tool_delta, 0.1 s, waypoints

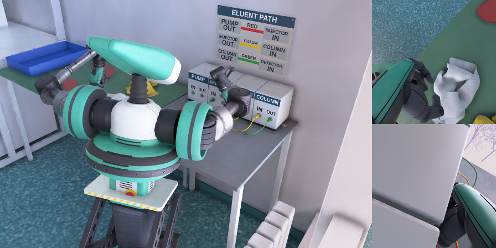R 253 824 1489, -1 96 29, 77 19 -61, 0, tips 17 36 106, 18 57 108, 7 45 63, -10 42 56, -22 42 51. L -423 740 1595, 34 80 50, 66 -58 48, 14, tips 17 -27 107, 17 -68 108, 7 -44 74, -10 -41 66, -21 -39 60. Base. Camera 1677, 1 52 85, 100 -2 0

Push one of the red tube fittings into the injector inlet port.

R511499503500500502501t503520486i505477481m500500500r500501499l501499500 L501500501500500501501t499501500i500499500m500500499l499500499 B500500500
